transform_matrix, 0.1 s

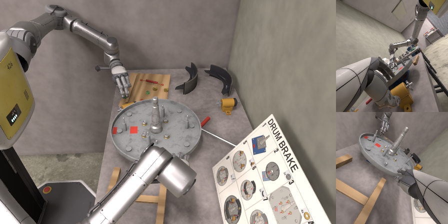R 636 -197 79, 0 1 -100, 17 99 0, 39, tips 31 105 101, 29 155 105, 5 166 109, -19 156 105. L 431 287 94, 24 -57 -79, -30 73 -62, 54, tips 13 -15 134, 25 -86 135, 7 -86 135, -11 -43 71. Base. Camera 588 -667 804, 4 76 -65, 100 -5 0
right matrix: -0.986 0.168 -0.002 0.636 0.168 0.986 0.005 -0.197 0.002 0.005 -1.000 0.079; gripper: 0.039; thumb: 0.031 0.105 0.101; index: 0.029 0.155 0.105; middle: 0.005 0.166 0.109; ring: -0.019 0.156 0.105
left matrix: -0.924 -0.300 0.236 0.431 -0.382 0.726 -0.573 0.287 0.001 -0.619 -0.785 0.094; gripper: 0.054; thumb: 0.013 -0.015 0.134; index: 0.025 -0.086 0.135; middle: 0.007 -0.086 0.135; ring: -0.011 -0.043 0.071
base: 0.000 0.000 0.000

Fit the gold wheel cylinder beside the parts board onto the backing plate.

right matrix: -0.986 0.169 -0.003 0.636 0.169 0.986 0.002 -0.198 0.004 0.001 -1.000 0.078; gripper: 0.037; middle: 0.005 0.162 0.113; ring: -0.019 0.156 0.106
left matrix: -0.924 -0.300 0.236 0.432 -0.382 0.726 -0.572 0.286 0.001 -0.619 -0.785 0.094; index: 0.025 -0.086 0.136; ring: -0.011 -0.043 0.072
